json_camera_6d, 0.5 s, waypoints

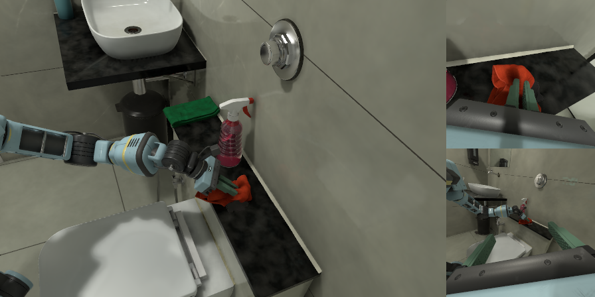R -368 312 460, 44 -55 71, 86 1 -51, 110. L 31 127 1051, 79 51 35, -12 69 -72, 8. Camera 1506, 7 -72 -69
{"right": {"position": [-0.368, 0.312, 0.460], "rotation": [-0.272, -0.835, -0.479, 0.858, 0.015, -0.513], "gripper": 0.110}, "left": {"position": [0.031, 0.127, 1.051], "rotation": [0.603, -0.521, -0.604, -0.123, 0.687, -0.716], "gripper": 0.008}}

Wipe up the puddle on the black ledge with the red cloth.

{"right": {"position": [-0.367, 0.312, 0.460], "rotation": [-0.272, -0.835, -0.479, 0.858, 0.015, -0.513], "gripper": 0.110}, "left": {"position": [0.031, 0.134, 1.061], "rotation": [0.608, -0.513, -0.606, -0.131, 0.688, -0.714], "gripper": 0.004}}
